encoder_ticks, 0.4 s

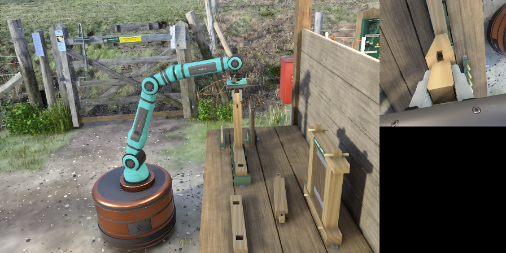R joints -15 17 65 0 98 -102, 790 189 397, 0 0 -100, -90 -44 0, 30. Base. Camera 1536 -1554 1011, -49 78 -38, 86 50 -8
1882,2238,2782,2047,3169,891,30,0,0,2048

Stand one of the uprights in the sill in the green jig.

1882,2237,2784,2047,3168,891,44,0,0,2048
